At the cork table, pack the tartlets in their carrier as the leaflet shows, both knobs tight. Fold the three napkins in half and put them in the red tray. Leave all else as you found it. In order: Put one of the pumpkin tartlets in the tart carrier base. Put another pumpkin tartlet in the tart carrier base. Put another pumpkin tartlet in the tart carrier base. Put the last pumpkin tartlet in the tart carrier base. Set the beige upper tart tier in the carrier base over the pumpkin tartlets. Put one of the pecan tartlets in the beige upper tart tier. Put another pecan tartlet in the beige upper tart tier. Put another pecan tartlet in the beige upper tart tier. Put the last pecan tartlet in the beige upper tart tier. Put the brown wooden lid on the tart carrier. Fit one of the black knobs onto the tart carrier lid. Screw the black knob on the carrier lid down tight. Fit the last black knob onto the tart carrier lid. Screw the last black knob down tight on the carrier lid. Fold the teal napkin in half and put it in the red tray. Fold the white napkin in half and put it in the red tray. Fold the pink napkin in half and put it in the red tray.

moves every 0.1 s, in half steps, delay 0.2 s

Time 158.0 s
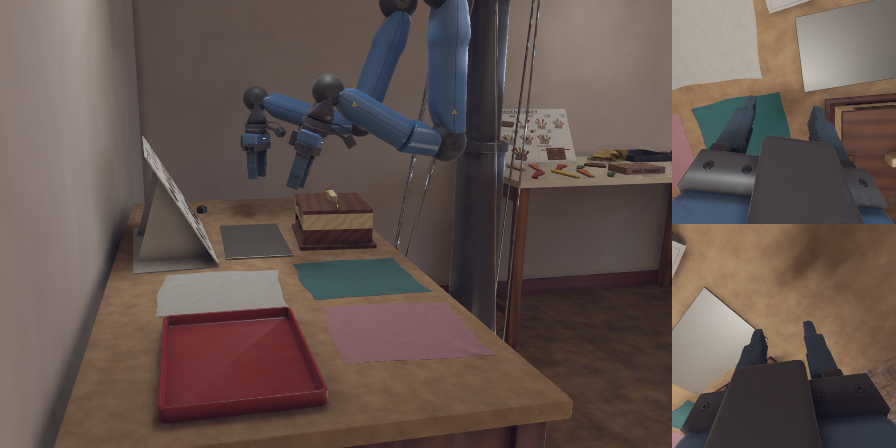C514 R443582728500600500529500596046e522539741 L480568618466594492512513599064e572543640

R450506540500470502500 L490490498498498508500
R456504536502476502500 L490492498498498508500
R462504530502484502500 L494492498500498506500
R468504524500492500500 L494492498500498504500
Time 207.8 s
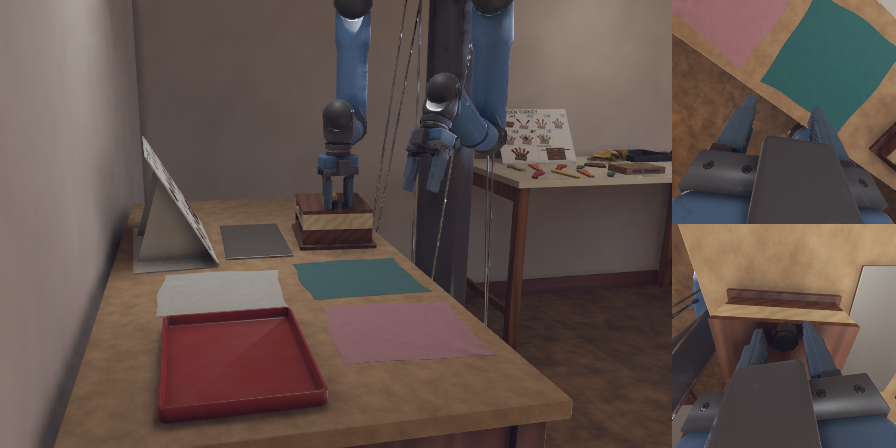C514 R506587650501600500408500461044e515543728 L550564590476590463438515577064e604543673

R500500500500502500493
R500500500500500500493
R500500500500500500493
hold
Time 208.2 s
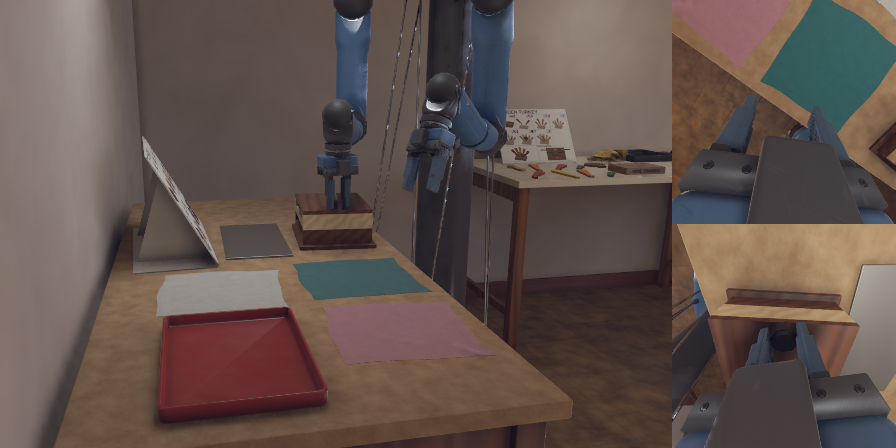C514 R506587650501600500408500461030e515543728 L550564590476590463438515577064e604543673

hold
R500500500500500500493
R500500500500500500504
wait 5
R500500500500514500500
R500500500500546500500
R500500500500570500500
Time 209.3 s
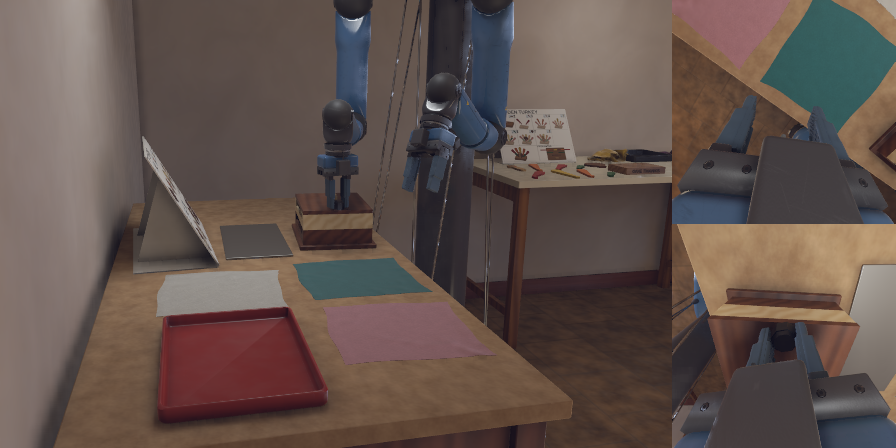C514 R506587650501600500407500463028e515543728 L550564590476590463438515577064e604543673

R500500500500578500500
R500500500500578500500
R500500500500578500500
R500500500500578500500
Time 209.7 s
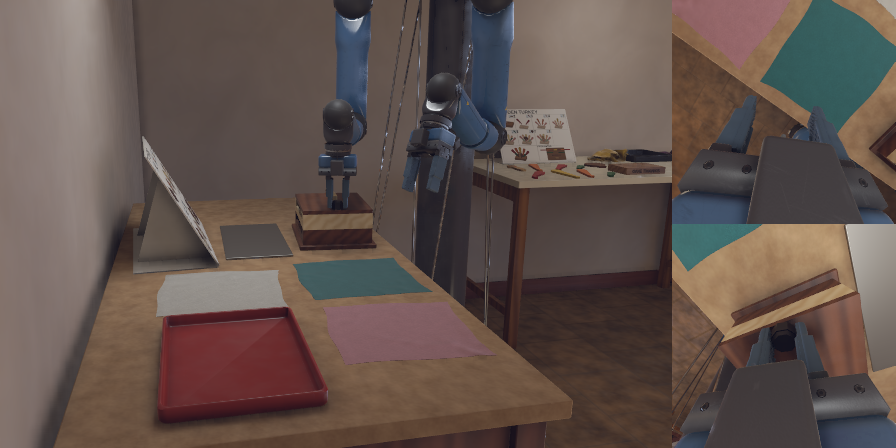C514 R506587650500600499401500513028e515543728 L550564590476590463438515577064e604543673

R500500500500578500500
R500500500499580499500
R500500500499580499500
R500500500499578499500
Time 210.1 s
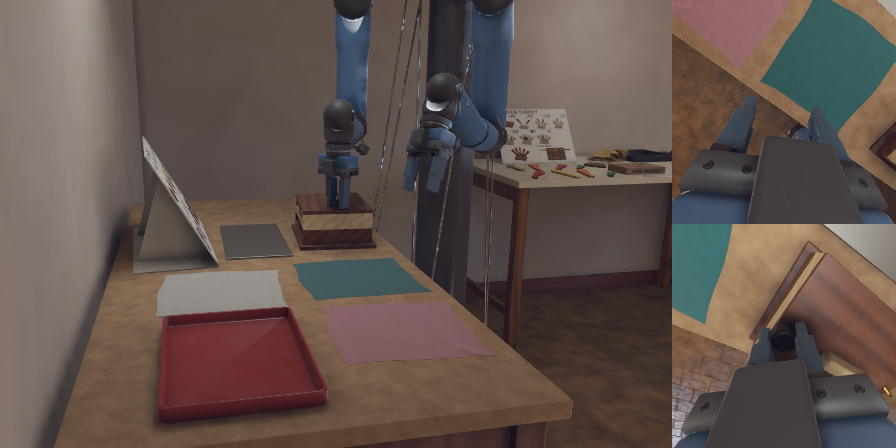C514 R506587650500600499425500566028e515543728 L550564590476590463438515577064e604543673

R501500499499578499500
R501500499499578499500
R500500500499578499500
R500500500499578499500
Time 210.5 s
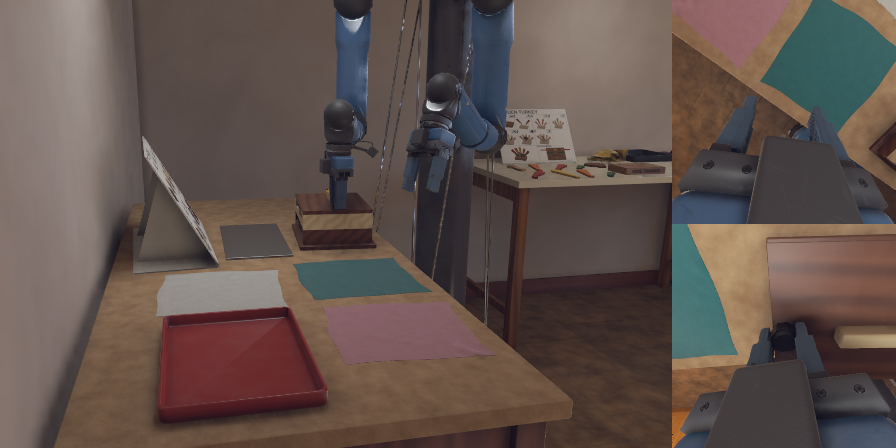C514 R506587650499600499476501597028e515543728 L550564590476590463438515577064e604543673

R500500500499580499500
R500500500499580499500
R500500500499578499500
R500500500499578499500
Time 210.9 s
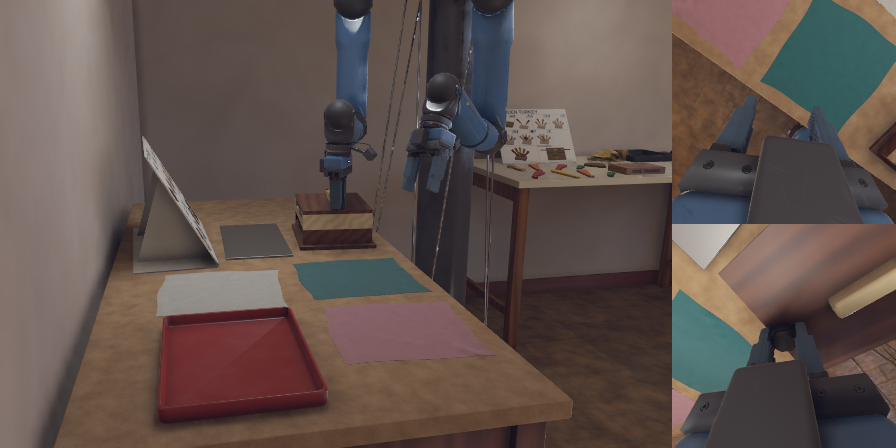C514 R506587650499600499535501594028e515543728 L550564590476590463438515577064e604543673

R500500500499580499500
R500500500500580500500
R500500500500562500500
R500500500500532500500
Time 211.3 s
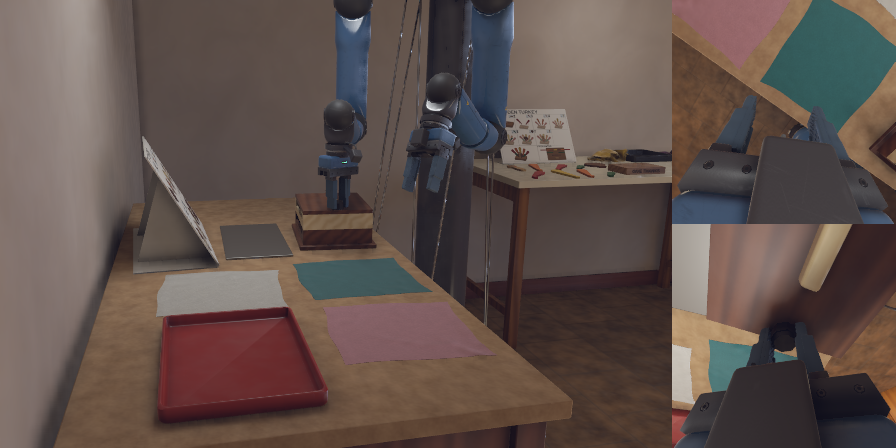C514 R506587650499600499582501558028e515543728 L550564590476590463438515577064e604543673

hold
hold
R500500500500500500516
hold
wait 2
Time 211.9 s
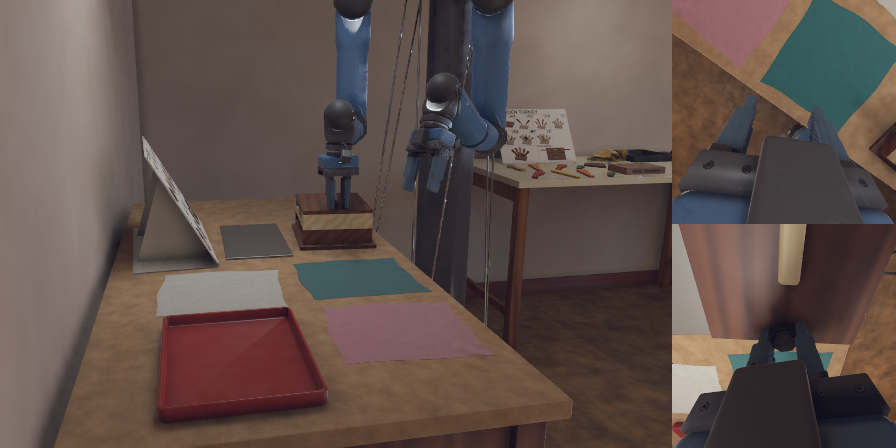C514 R506587650499600500592501539028e515543728 L550564590476590463438515577064e604543673

hold
hold
hold
R500500500500480500500
R500500500500436500500
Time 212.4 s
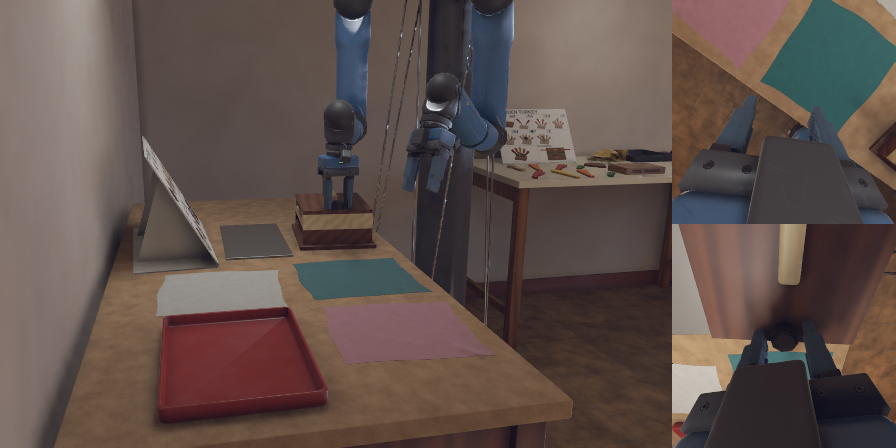C514 R506587649499600500592501539044e515543728 L550564590476590463438515577064e604543673

R500498500500404500500
R500498500500394500500
R499500501499392501500
R500500503499394501500
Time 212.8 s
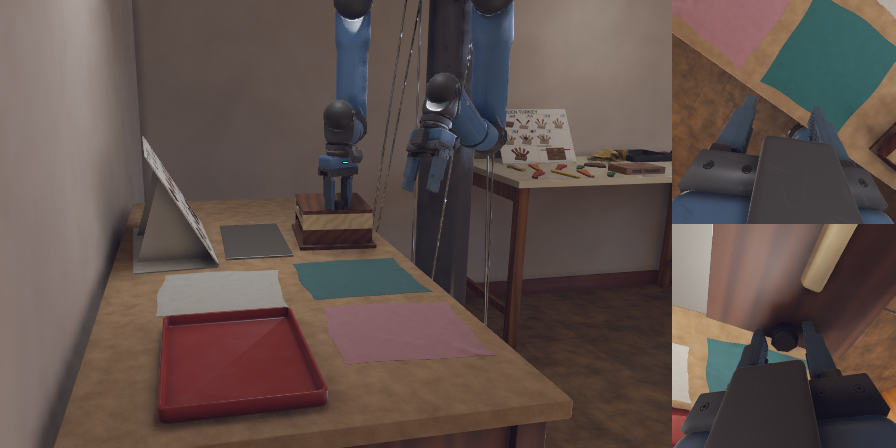C514 R506587649499600499569501573044e515543728 L550564590476590463438515577064e604543673

R500500500501394501500
R501498499501392501500
R501498499500392500500
R500500500500394500500
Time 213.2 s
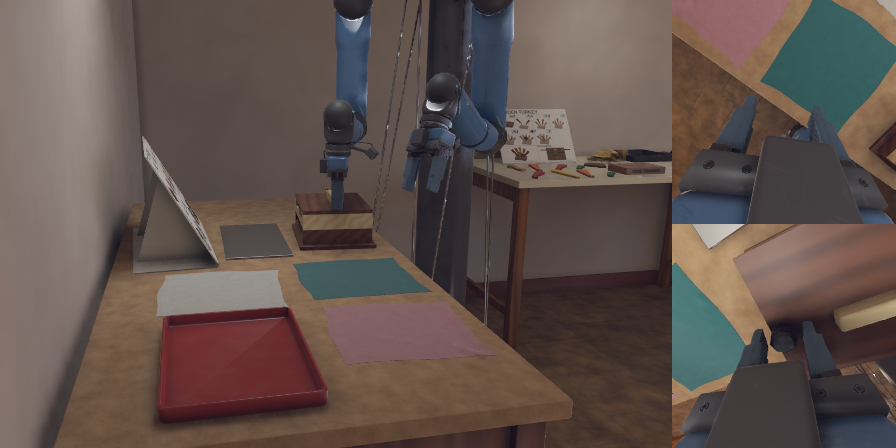C514 R506587650499600499504501600044e515543728 L550564590476590463438515577064e604543673

R500500500500392500500
R501500501500392500500
R500500500499392501500
R500500500500394503500
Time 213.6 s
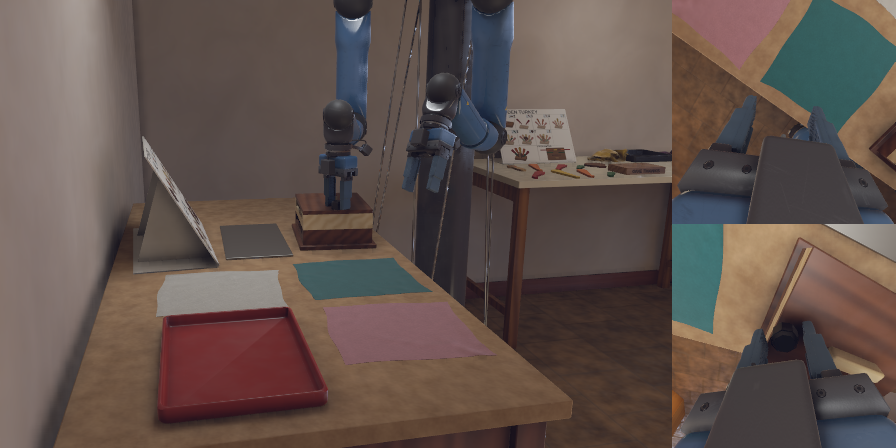C514 R506587650500600499423501564044e515543728 L550564590476590463438515577064e604543673

R500498500501392501500
R500498500500400500500
R500500500500438500500
hold
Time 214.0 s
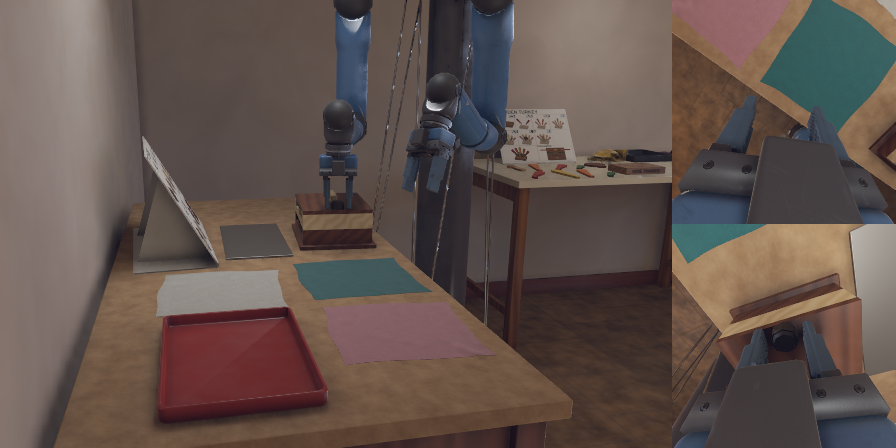C514 R506587650500600499401500488044e515543728 L550564590476590463438515577064e604543673

hold
R499500501500500500500
hold
hold
hold
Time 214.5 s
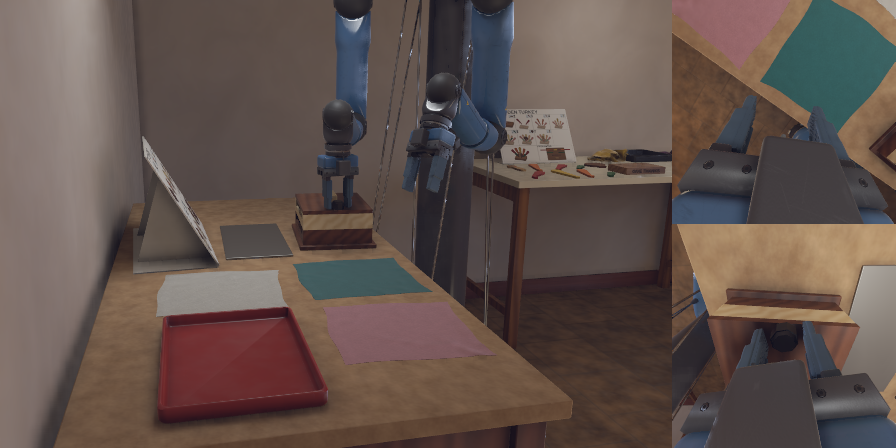C514 R506587650501600499408500461044e515543728 L550564590476590463438515577064e604543673

R500500500500500500493
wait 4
R500498500500500500493
hold
R500500500500500500493
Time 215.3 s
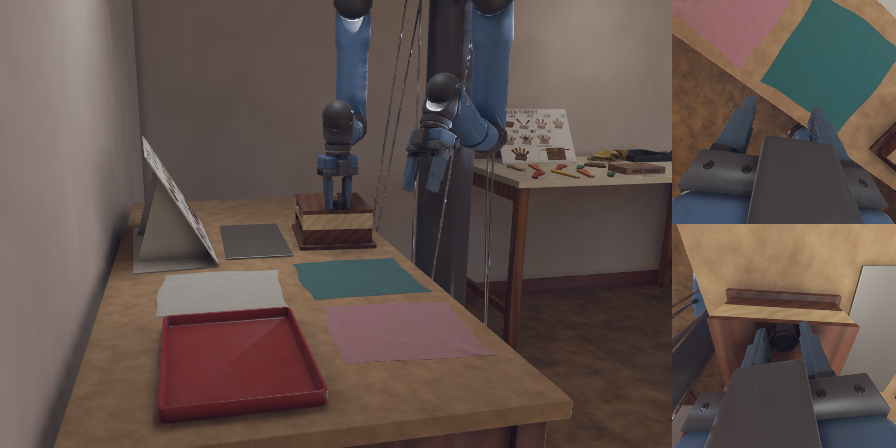C514 R506587650501600499408500461037e515543728 L550564590476590463438515577064e604543673

hold
R500500500
hold
R500500500500500500493
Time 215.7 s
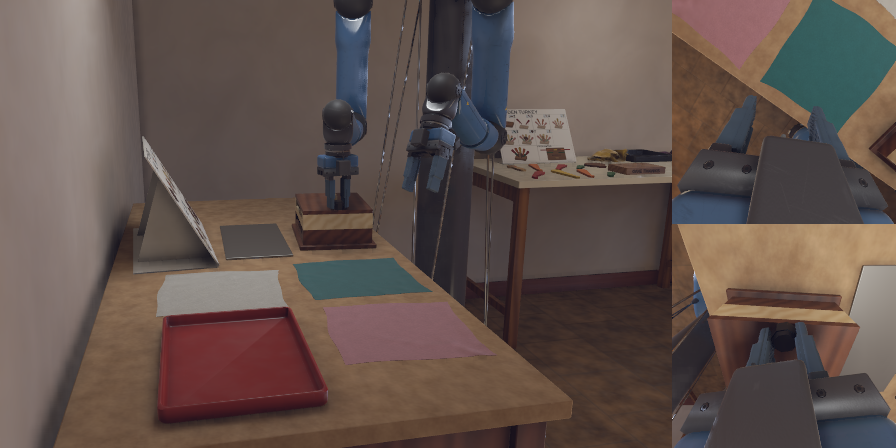C514 R506587650501600500408500461028e515543728 L550564590476590463438515577064e604543673

R500500500500500500504
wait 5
R500500500500518500500
R500500500500550500500
R500500500500572500500
R500500500500578500500
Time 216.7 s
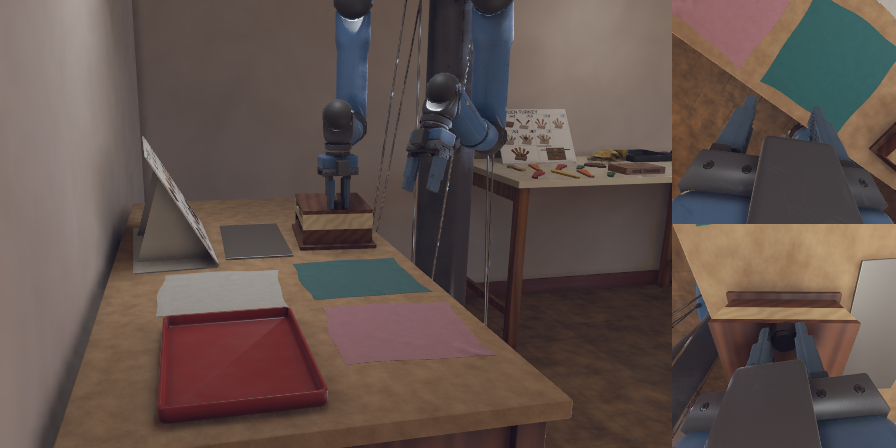C514 R506587650501600499404500471028e515543728 L550564590476590463438515577064e604543673

R500500500500578500500
R500500500500578500500
R500500500499580499500
R500500500499580499500
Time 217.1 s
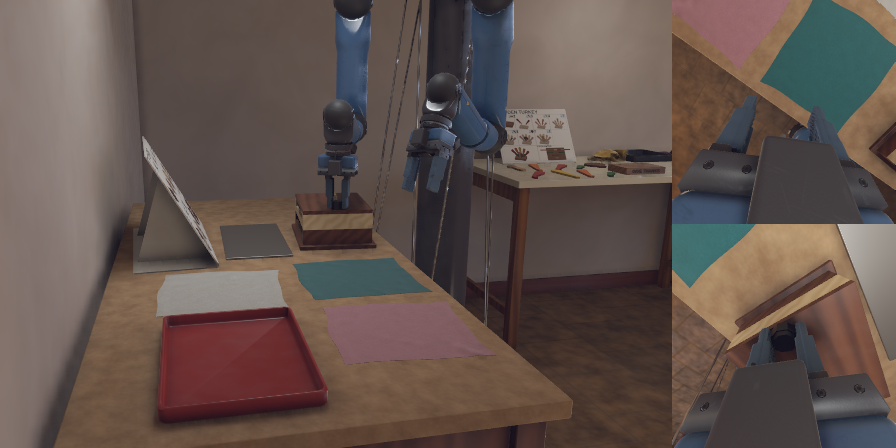C514 R506587650500600499404500529028e515543728 L550564590476590463438515577064e604543673

R500500500500578500500
R500500500499578499500
R500500500499578499500
R500500500499578499500
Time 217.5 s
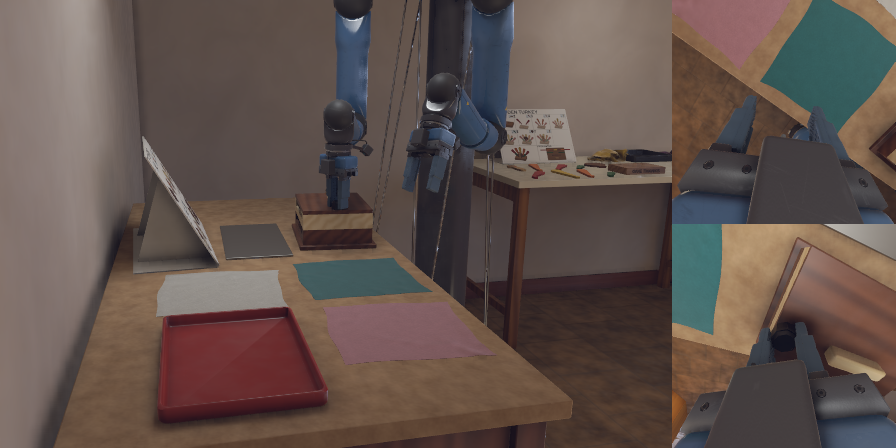C514 R506587650500600499437500578028e515543728 L550564590476590463438515577064e604543673

R500500500499580499500
R500500500499580499500
R500500500499578499500
R500500500499578499500
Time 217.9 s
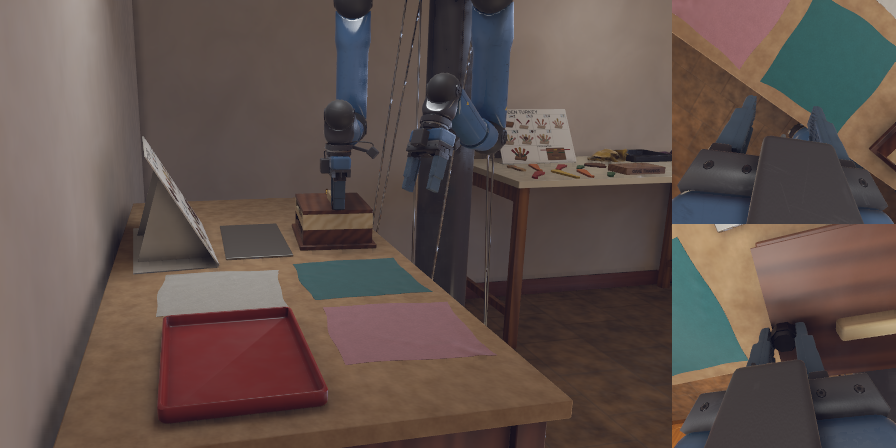C514 R506587650499600499492501600028e515543728 L550564590476590463438515577064e604543673

R500500500499578499500
R500500500499580499500
R500500500499580499500
R500500500500578500500
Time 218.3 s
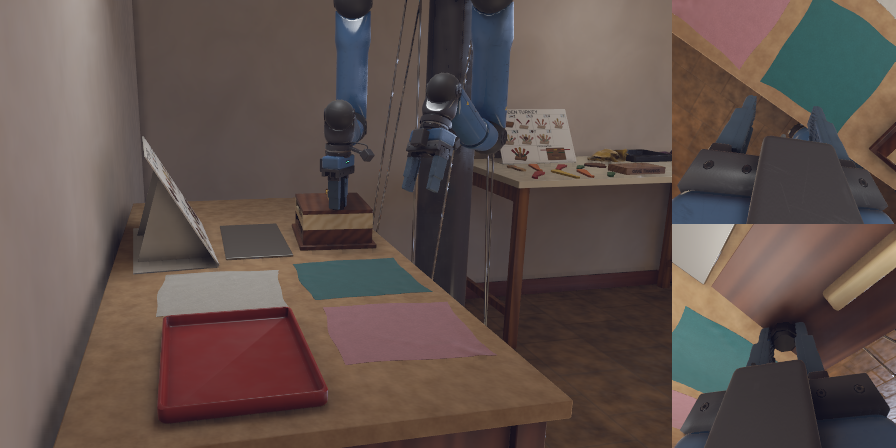C514 R506587650499600499549501587028e515543728 L550564590476590463438515577064e604543673

R500500500500578500500
R500500500500562500500
R500500500500530500500
hold
